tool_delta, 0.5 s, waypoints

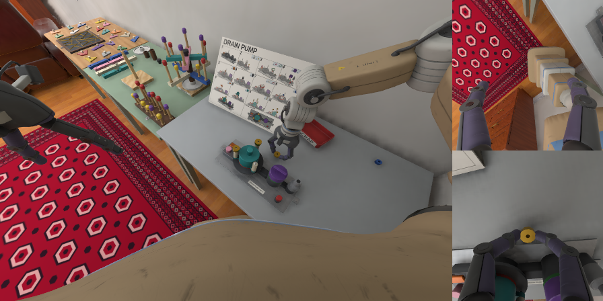R 198 532 319, 0 100 0, 65 0 -76, 19, tips 0 -18 146, 0 18 146. L -307 254 156, 0 100 0, 99 0 15, 126, tips 0 75 146, 0 -74 147. Base. Camera 564, -2 84 53, 100 2 0

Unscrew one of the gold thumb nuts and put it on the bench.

R499500504501500500486t500506498i500491497 L500499500500500500500
